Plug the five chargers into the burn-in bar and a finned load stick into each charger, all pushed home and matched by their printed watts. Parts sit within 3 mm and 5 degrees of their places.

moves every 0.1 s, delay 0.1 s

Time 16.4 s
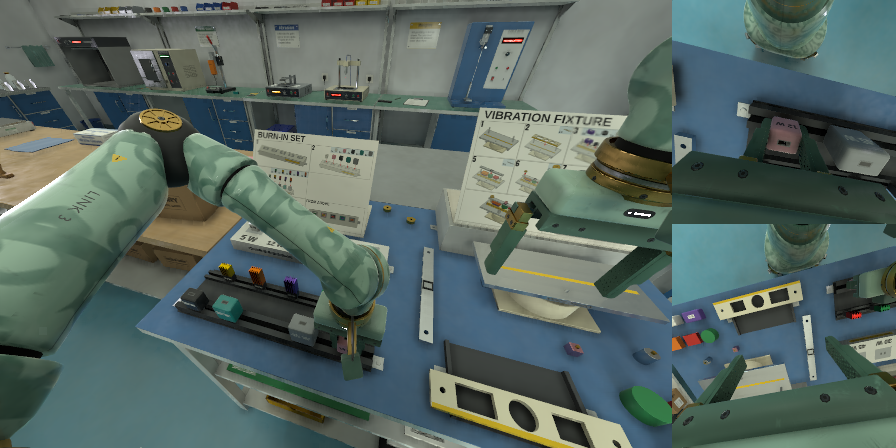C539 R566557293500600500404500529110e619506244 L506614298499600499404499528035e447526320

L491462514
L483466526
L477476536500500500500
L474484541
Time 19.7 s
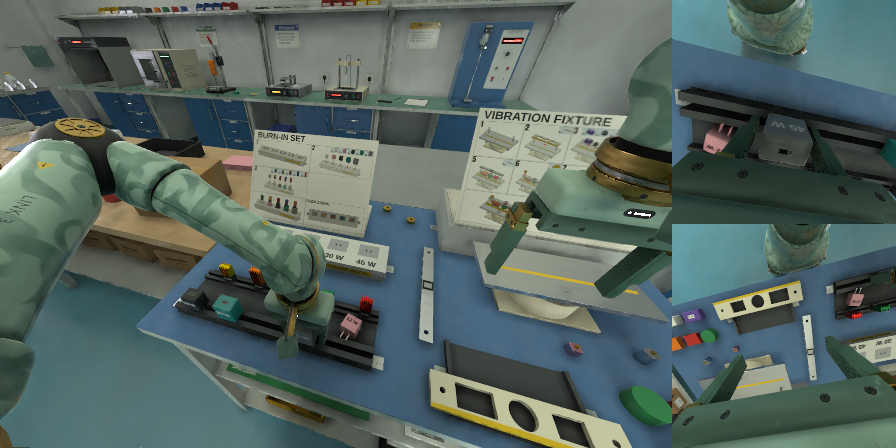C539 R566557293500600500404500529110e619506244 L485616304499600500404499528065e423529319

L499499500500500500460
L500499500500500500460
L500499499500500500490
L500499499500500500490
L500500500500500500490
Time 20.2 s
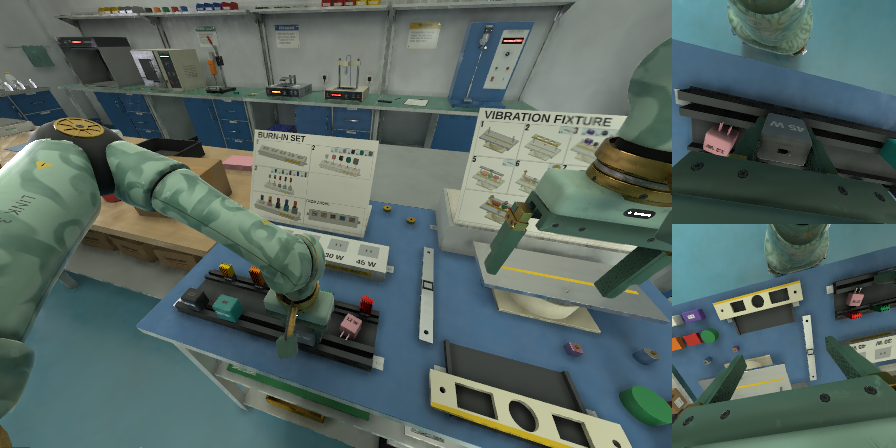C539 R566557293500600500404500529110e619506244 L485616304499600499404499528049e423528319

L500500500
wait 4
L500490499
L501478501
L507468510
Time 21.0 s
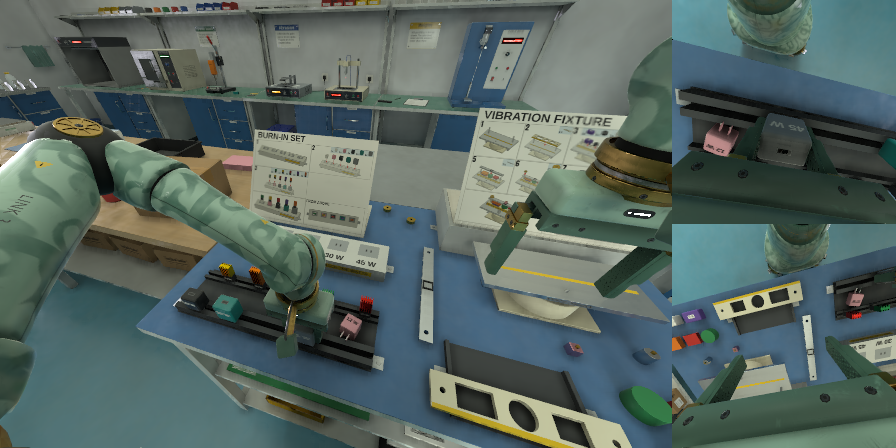C539 R566557293500600500404500529110e619506244 L485616304499600499404499528049e423527318

L515464520
L523470531500500500500
L529479539
L532486543
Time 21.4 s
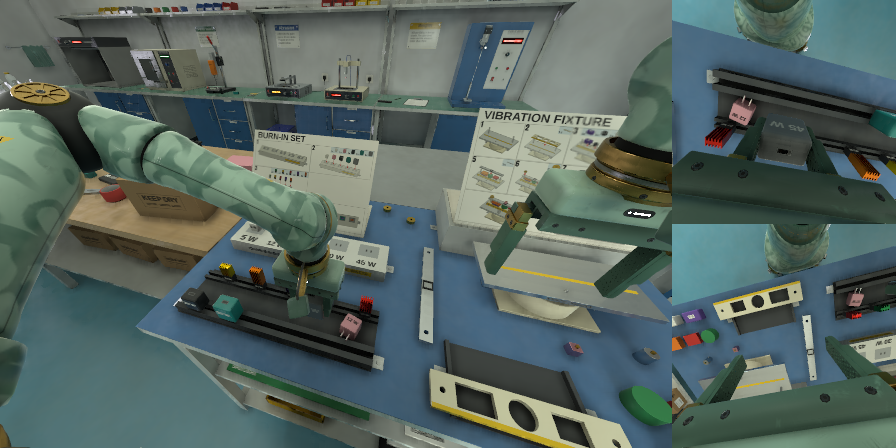C539 R566557293500600500404500529110e619506244 L491601313499600499404499528049e425519317

L533489544
L533490544
L533492544
L533494545
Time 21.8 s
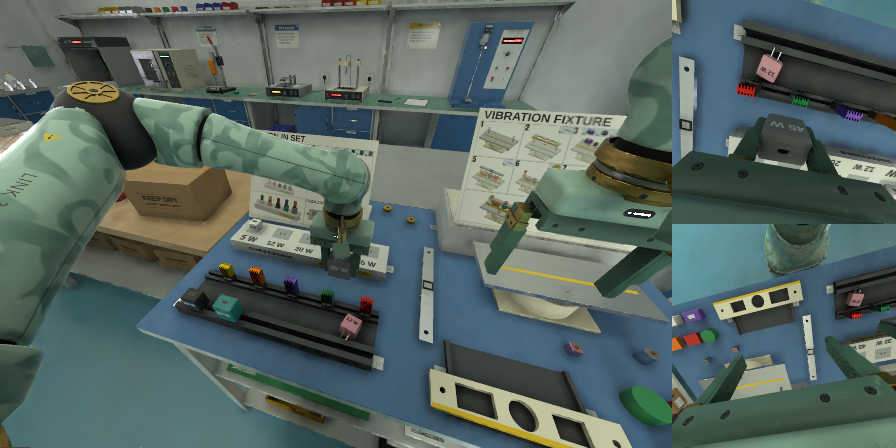C539 R566557293500600500404500529110e619506244 L503596329498600498404499528049e438520319

L532498545502500499500
L530503544
L527510540
L519518530
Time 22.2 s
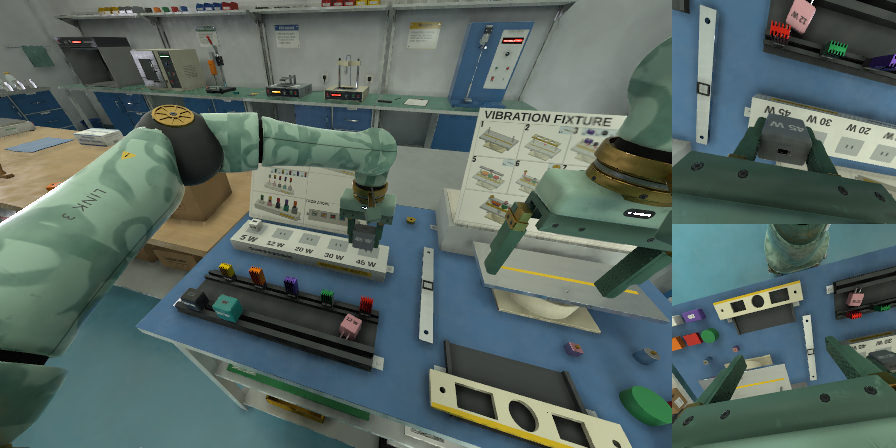C539 R566557293500600500404500529110e619506244 L517595348499600498404499528049e456527319

L510523518
L503521508
L500515502
L499507500
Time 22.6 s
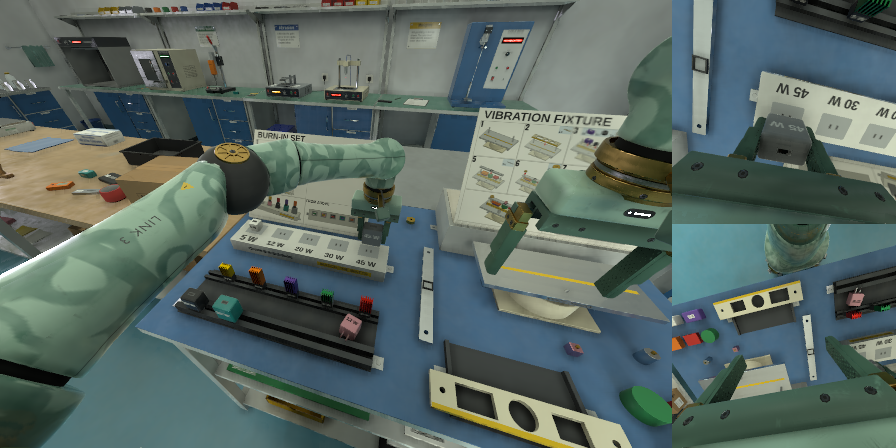C539 R566557293500600500404500529110e619506244 L524602359499600499404499528049e467536318

hold
hold
L500500500
hold
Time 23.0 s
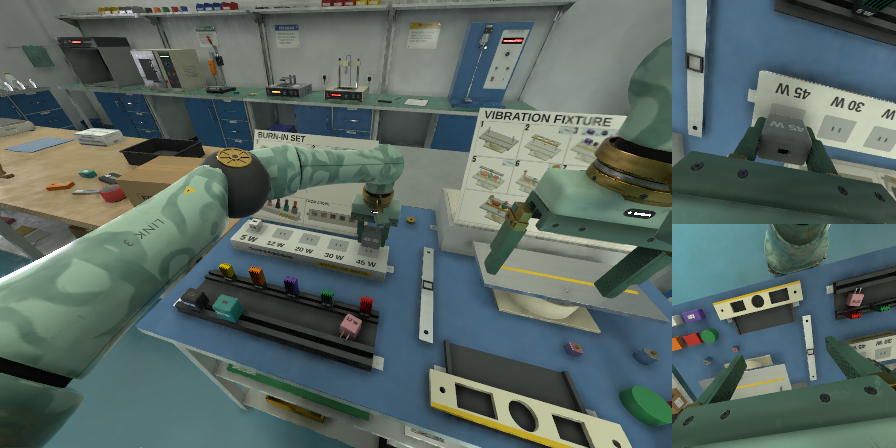C539 R566557293500600500404500529110e619506244 L524605360499600500404499528049e467537318

L499500500
L498502501
L498504501
L499505500
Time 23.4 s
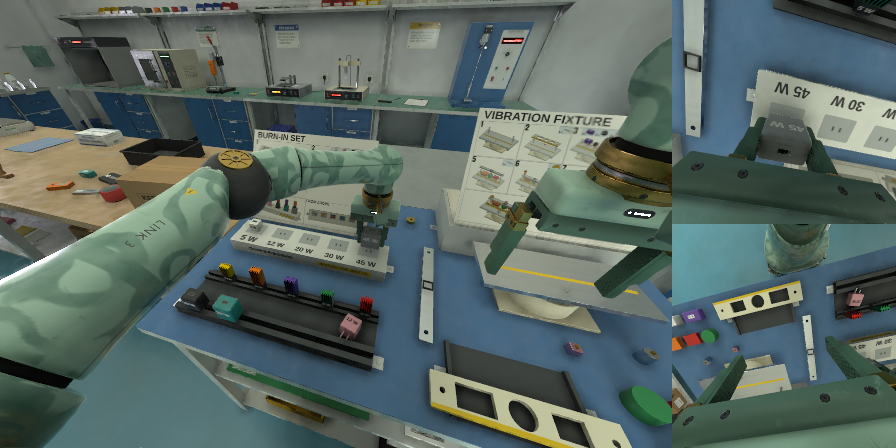C539 R566557293500600500404500529110e619506244 L524606360499600500404499528049e467538318

L500506500
L500508500
L500507499
hold
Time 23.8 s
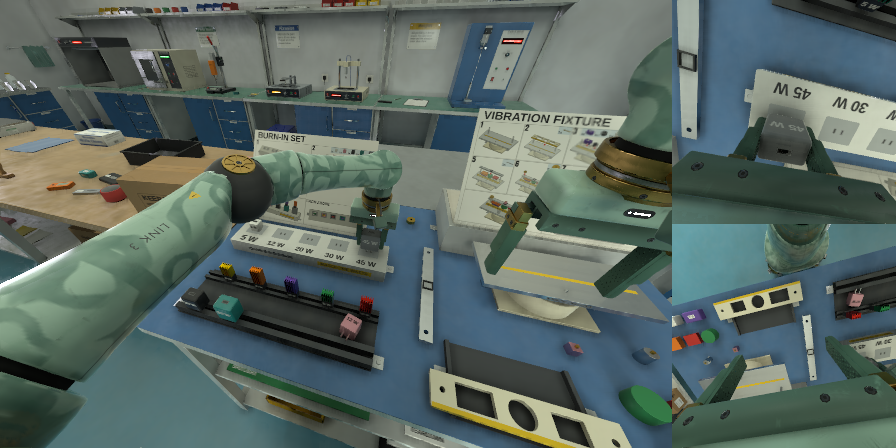C539 R566557293500600500404500529110e619506244 L524608361499600500404499528049e468539318

L501505500
hold
hold
L501505500
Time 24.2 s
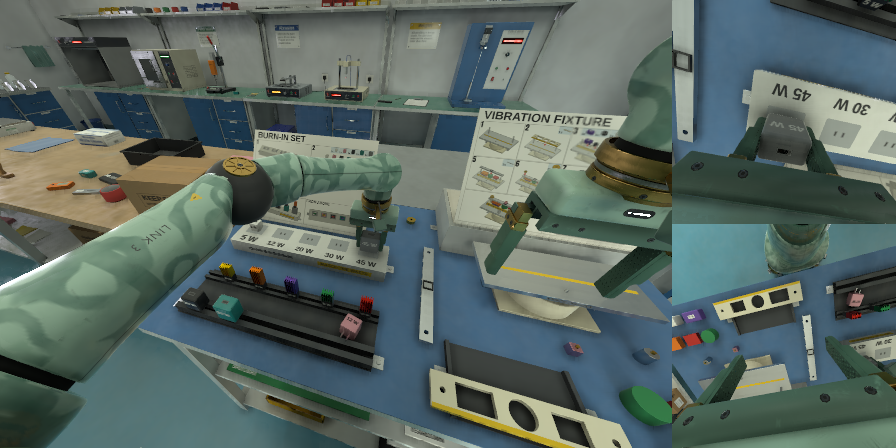C539 R566557293500600500404500529110e619506244 L523610360498600500404498528049e468540318

L501510500
L501511500
L501512500
L501512500
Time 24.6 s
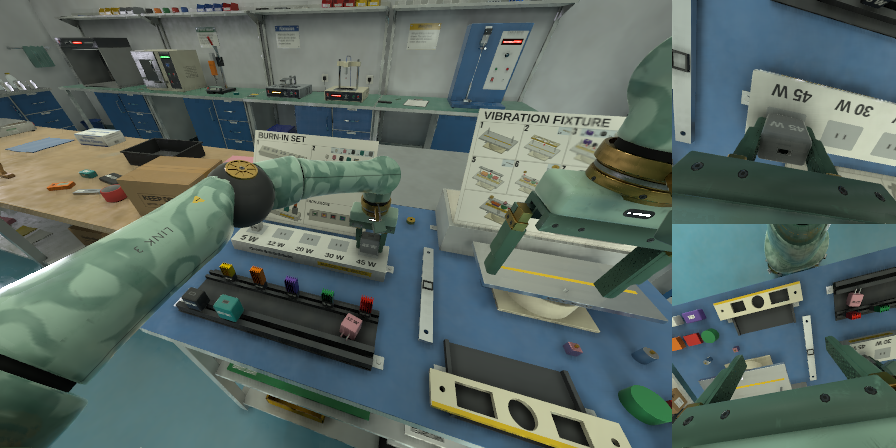C539 R567557293500600500404500529110e619506244 L523612361498600500404499528049e468541318

hold
hold
L501503500
L500499500
L500498500
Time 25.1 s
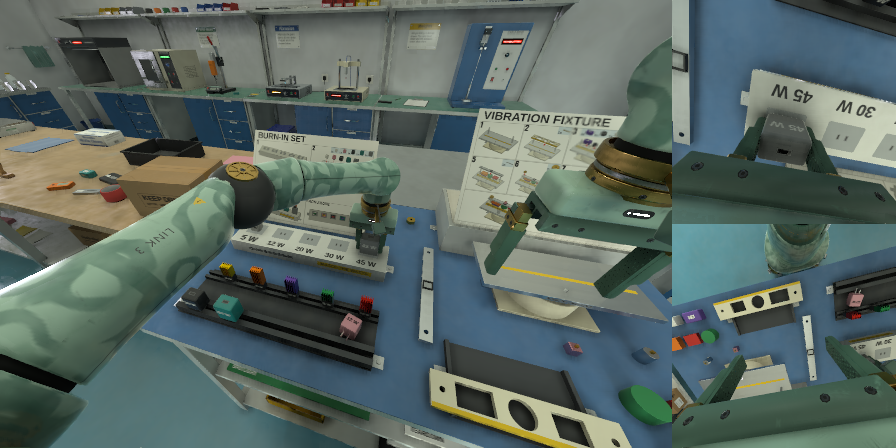C539 R566557293500600500404500529110e619506244 L523612360499600499404499528049e468542318

hold
hold
hold
L500498500500500500517
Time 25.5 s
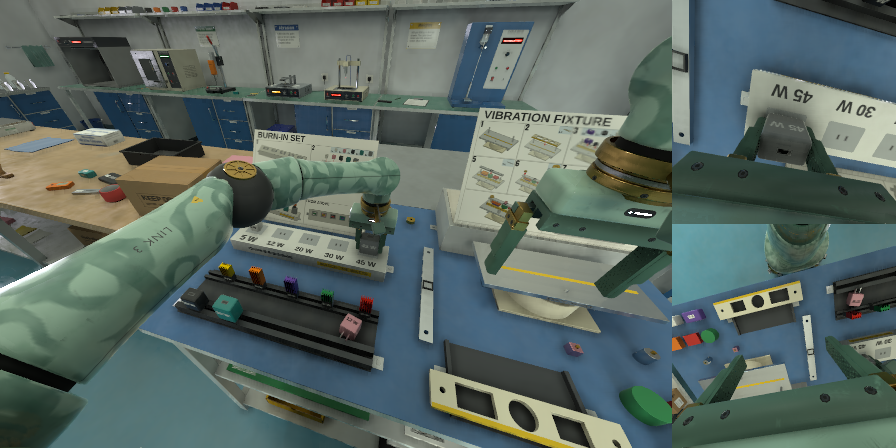C539 R566557293500600500404500529110e619506244 L523612360499600499404499528049e467542318

hold
L500498499
hold
L499499499
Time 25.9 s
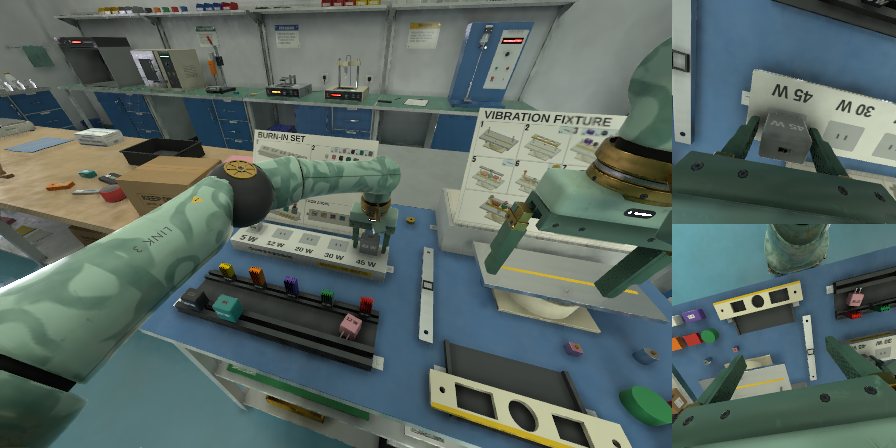C539 R566557293500600500404500529110e619506244 L523611360499600499404499528066e468541318

L498493496
L497485491
L495478480500502500500e481476504
L492475470499504500500
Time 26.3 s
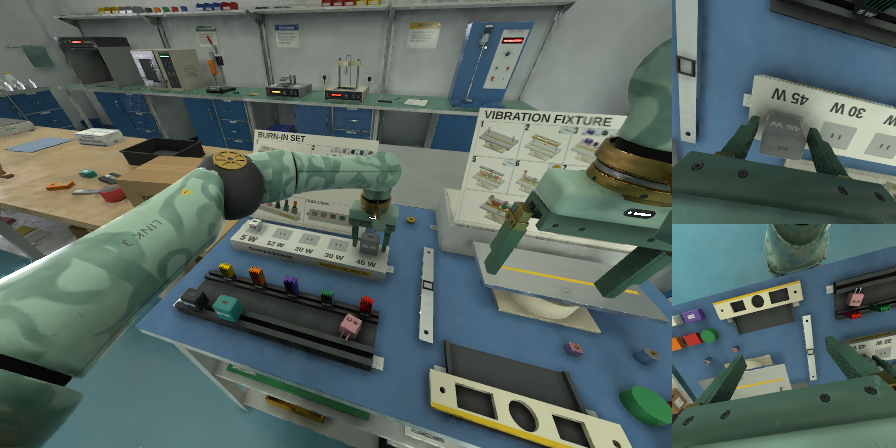C539 R566557293500600500404500529110e619506244 L522607357499600500404499528066e465539319

L489481462497506501500
L488489458496508502500
L488494458496509502500
L488495458497509501486
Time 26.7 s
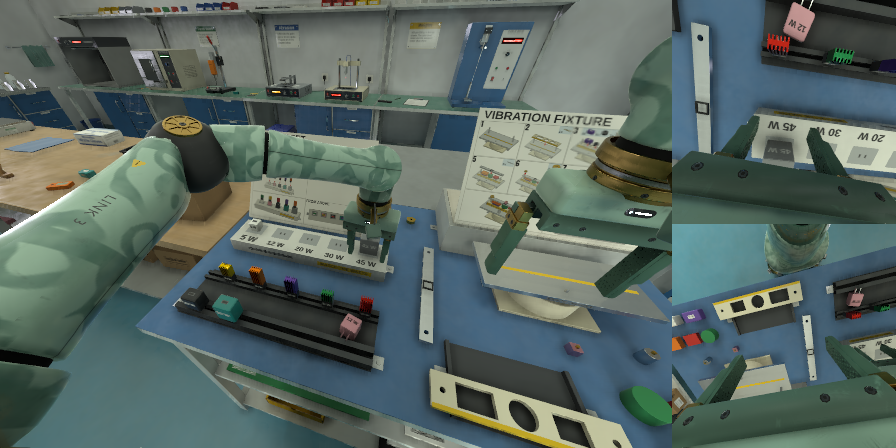C539 R566557293500600500404500529110e619506244 L518600341497600497407499538066e454528320

L488495457497509501500
L488496457496509502500
L488502458496509502500
L488509460497507502500
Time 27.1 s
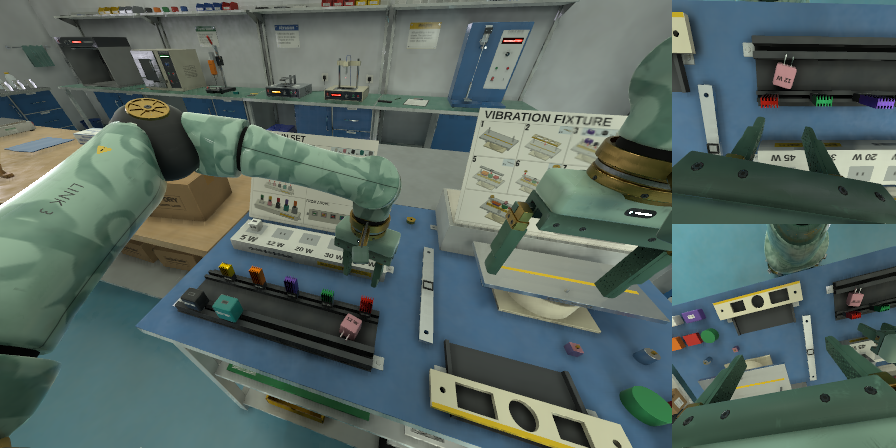C539 R566557293500600500404500529110e619506244 L514598326496600495412499548052e447524320

L491516469497505501500
L494520477
L496518486
L497511492
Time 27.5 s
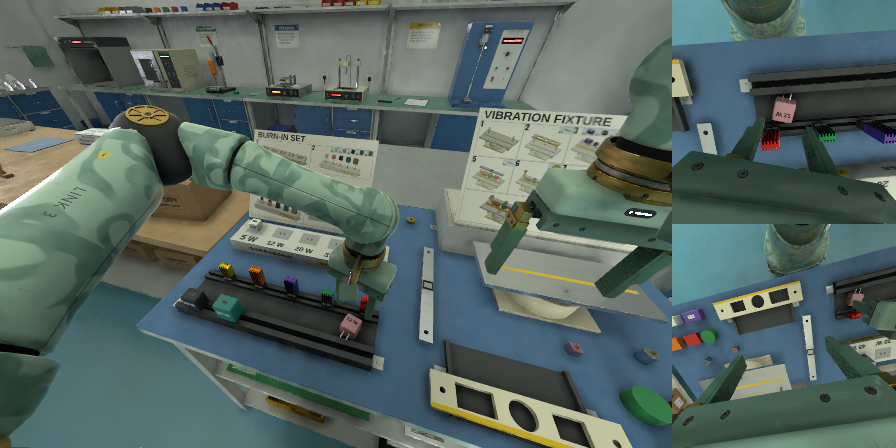C539 R566557293500600500404500529110e619506244 L510605311494599492416499555052e446526320

L498505496
hold
L500500500
hold
L500501499
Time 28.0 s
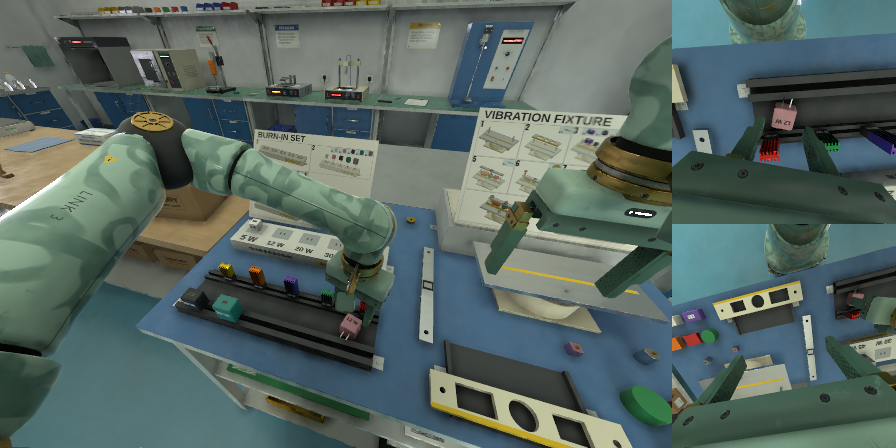C539 R566557293500600500404500529110e619506244 L509608310494599491416500555052e445527321

L499508498501499500500
L499517498501498500500
L498521498
L498521498
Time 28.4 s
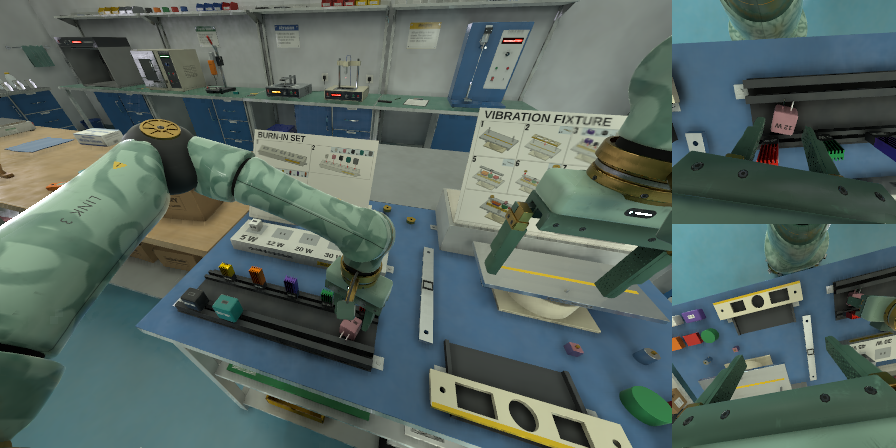C539 R566557293500600500404500529110e619506244 L509613310494599492415499553052e446530321

L499517498
L499512498
L499507498
L500504499
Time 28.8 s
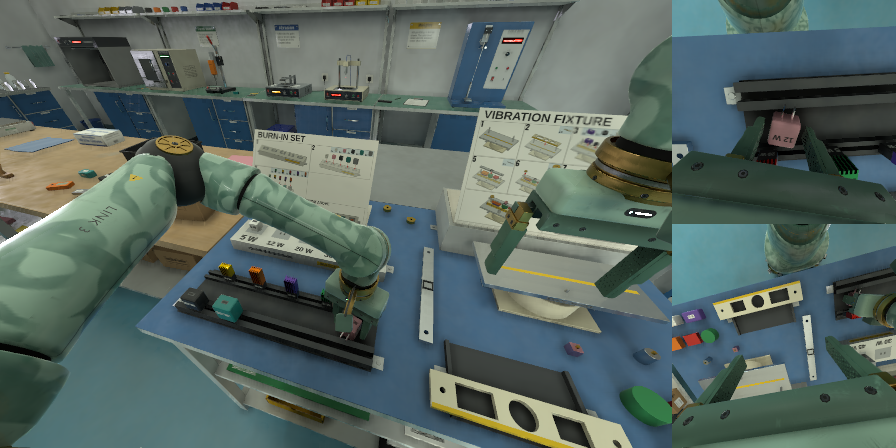C539 R566557293500600500404500529110e619506244 L508619309494599492415499553052e447535322

hold
hold
L499499500500500500460
L499499500500500500460
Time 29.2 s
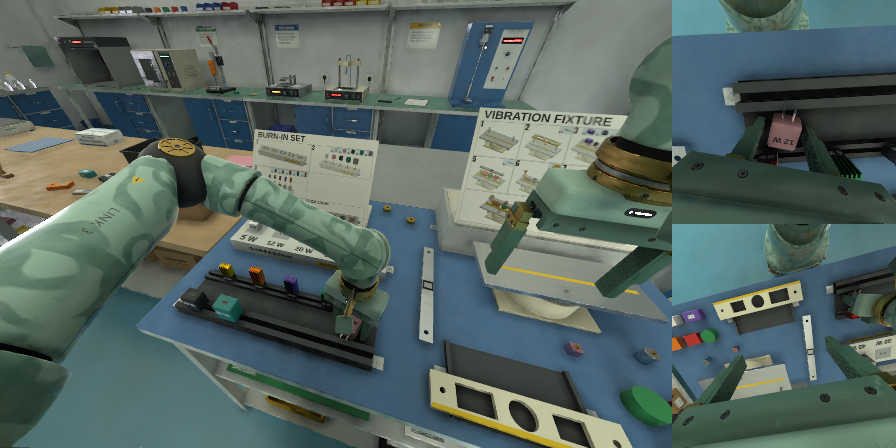C539 R566557293500600500404500529110e619506244 L508620309494600492415499553052e447535322

L500500499500500500465
hold
hold
hold
L499491498
